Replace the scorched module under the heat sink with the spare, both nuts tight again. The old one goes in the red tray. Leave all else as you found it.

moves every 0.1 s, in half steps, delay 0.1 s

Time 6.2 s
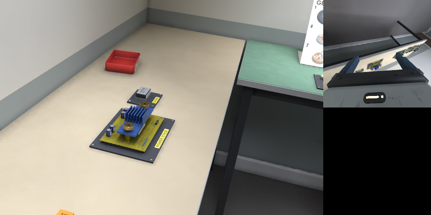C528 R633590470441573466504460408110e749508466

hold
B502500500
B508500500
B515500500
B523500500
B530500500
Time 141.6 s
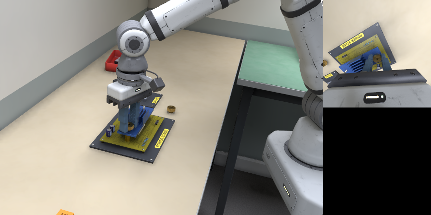C528 R490619448500600500428500431024e573519461

R502498500502622500500
R502498500502622498500
R502498500502620498500
R502498500502620498500
R502500500500622498500
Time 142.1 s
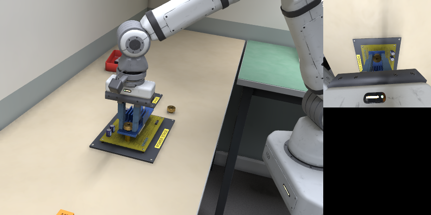C528 R490619448500600500406500534024e573519461

R502500500500622500500
R502498500502622500500
R502498500502622498500
R502498500502620498500
R502498500502620500500
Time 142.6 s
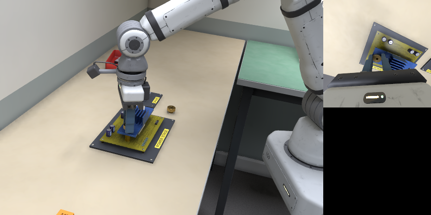C528 R490619448500600500490500600024e573519461

R502500500502622500500
R502500500502622500500
R502498500502622500500
R502498500502622498500
R502498500502620498500
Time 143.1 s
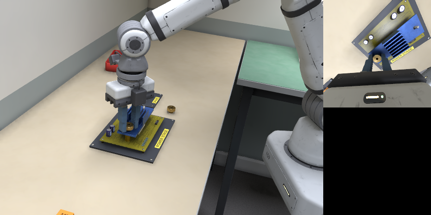C528 R490619448500600500586500552024e573519461

R502498500502620498500
R502498500502618498500
R502498500500614498500
R502498500500606500500
R502500502502596500500
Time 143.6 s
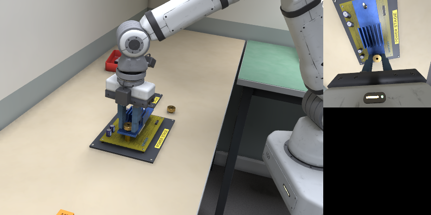C528 R490619448500600500587500451025e573519461

R502500500502582500500
R500500500500566500500
R500500500500540500500
hold
hold
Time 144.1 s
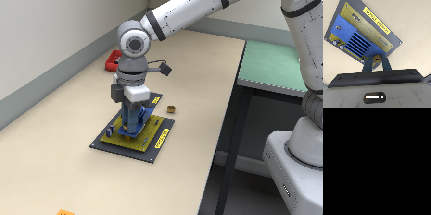C528 R491619448500600500547500412024e573519461

hold
R500500500500502500510
R500500500500502500509
hold
hold
R500492500
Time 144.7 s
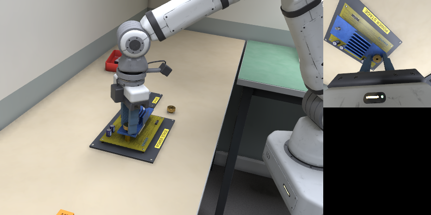C528 R491619448500600500546500411033e573519461

R500480500
R502466504500494500500
R507454510500484500500
R515458525498462500500
R528480547498434500500
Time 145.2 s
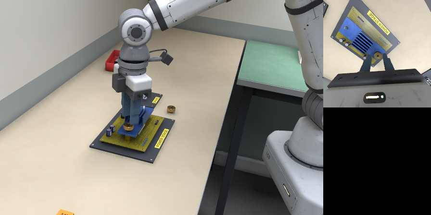C528 R491611449500600500554500416033e576518462

R537496562500412500505
R544502568500400500500
R546504570500394500500
R544504572500392500500
R544504572500392500500
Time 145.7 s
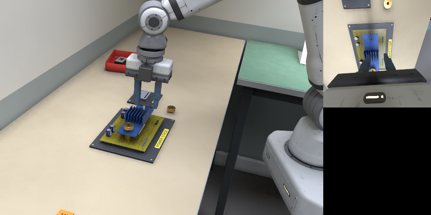C528 R502611467499600500599500486038e585512468

R546504572500392500500
R546504574500392500500
R544504572500392500500
R542504570500394498500
R542504568500398498500
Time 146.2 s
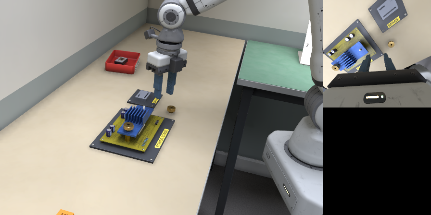C528 R514612486499600500566501575038e594509474

R535516556500416500500
R524536537500444500500
R513546517500470500500
R504546506502488500500
R502534502
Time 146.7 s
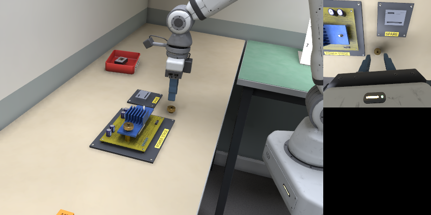C528 R521620497500600499516501599038e596508478

R500520500500500500500
R500510500
hold
hold
hold
R500506500
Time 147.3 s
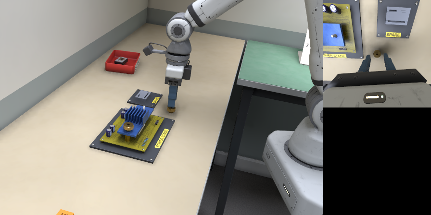C528 R521624497500600500516500599038e593510479

R500516500
R500526500
R500530500
R502524500
R502514500
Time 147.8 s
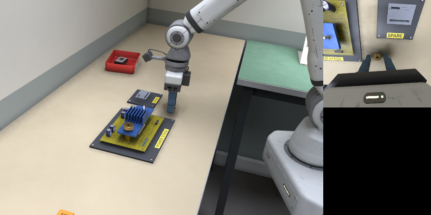C528 R521629497500600500516500599038e590511479

hold
hold
R500500500500500500461
hold
hold
hold
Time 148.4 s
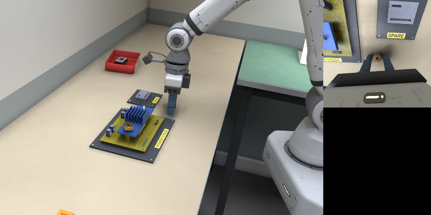C528 R521631497500600500516500599029e589511480

hold
hold
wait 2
R500490500500490500500
R500476500500474500500
R498456498500452500500
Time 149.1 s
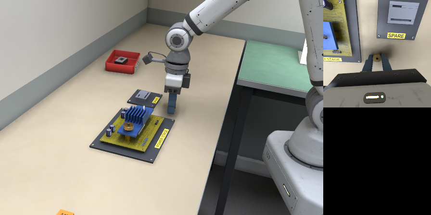C528 R521630497500600500513500599024e589511480

R498444496500430500500
R492442492500412500500
R485452487498402500500
R477466481498398500500
R473478477498398500500
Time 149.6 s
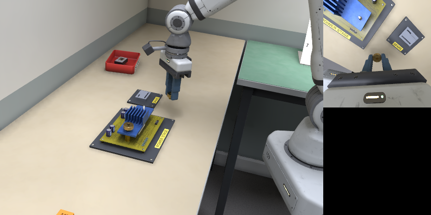C528 R519617495500600500448500586024e595509477

R471486473500396502500
R470490471500396502500
R471492473498396500500
R469492474498398500500
R469492474498398500500
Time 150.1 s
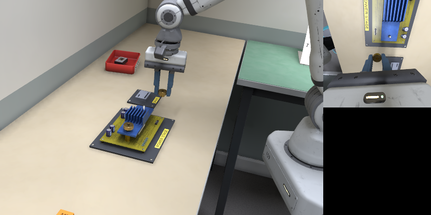C528 R511613488500600500400500507024e592510476

R470490471498396502500
R468490472498396502500
R469492474500398502500
R473494475500408502500
R477496479498422500500
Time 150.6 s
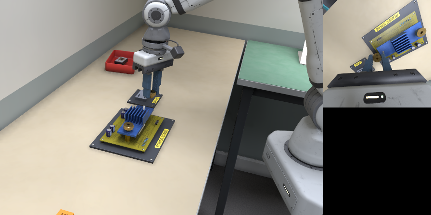C528 R503611481500600500437500422024e586512474

R485508487498450500500
R494520494500476500500
R500518498
R500512500
hold
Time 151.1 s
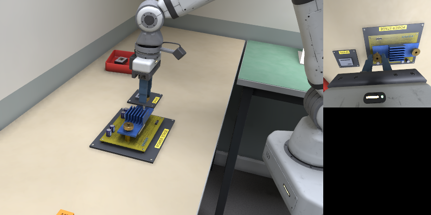C528 R499613478500600500473500404024e583514473

hold
hold
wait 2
R500504500
R498508500
R498510500
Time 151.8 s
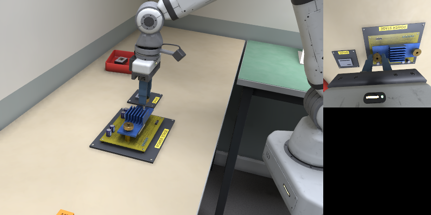C528 R499614478500600500472500404024e582514473

R500510500
R500510500
R500510500
R500510502
R500508502
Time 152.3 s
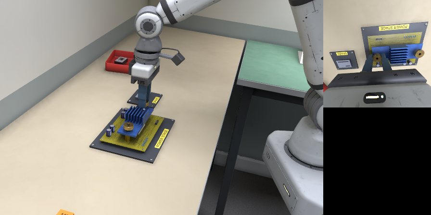C528 R499617478500600500472500404024e581515473

hold
R498504500
hold
hold
R500504502500550500500
R500504502500600500500
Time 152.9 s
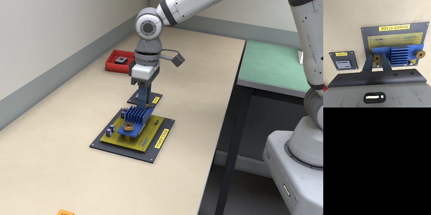C528 R499618478500600500469500405024e580515473

R500504502502620500500
R500504502502622500500
R500504502502622500500
R502504502502622498500
R502504502502624498500
